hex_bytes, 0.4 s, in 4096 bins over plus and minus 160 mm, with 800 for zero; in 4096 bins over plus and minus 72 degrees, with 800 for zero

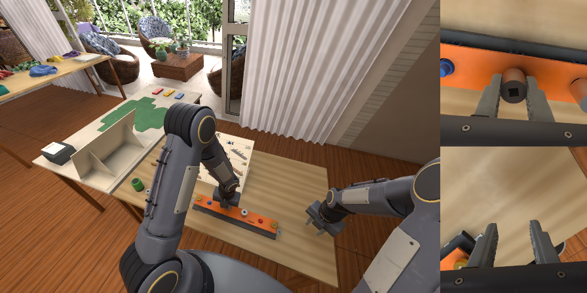R 373 696 238, 0 100 0, 57 0 -82, 37. L 27 744 346, 0 100 0, 96 0 -29, 27. Base. Camera 1596, 0 71 71, 100 0 0

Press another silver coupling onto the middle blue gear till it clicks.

800800800800800800AA77FD8078098008008009EC800800800
